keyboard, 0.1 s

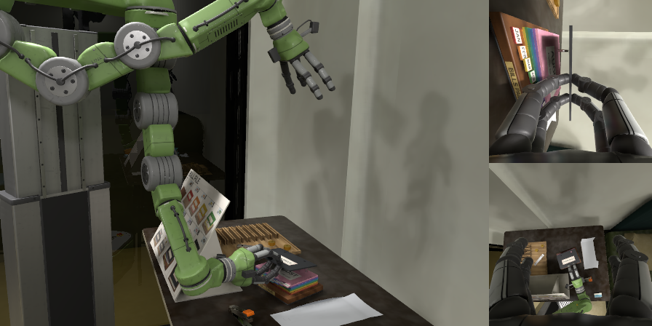R 165 15 1058, 51 83 21, 31 5 -95, 126, tips 18 -74 147, 18 74 147, -18 74 147, -18 -74 147. L 90 487 1059, 79 13 60, 10 -99 7, 0, tips 18 6 146, 18 -7 146, -18 -6 146, -18 7 146. Base. Camera 578, 0 20 98, 100 -2 0

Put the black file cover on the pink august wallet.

L> d2 f1 w1
